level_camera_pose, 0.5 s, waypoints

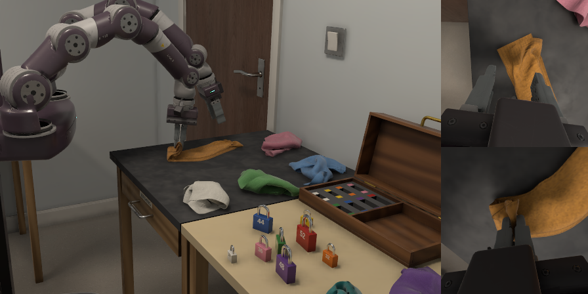R -124 500 1548, -11 99 -1, 99 11 9, 8. L 0 441 1673, 33 94 11, 33 0 -95, 54. Base. Camera 1363, 1 31 95, 100 -2 0
R469625637489599499599511509008 L500610668533594511533500405054 B500500500

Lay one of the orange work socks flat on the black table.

R471628637486599499599514509007
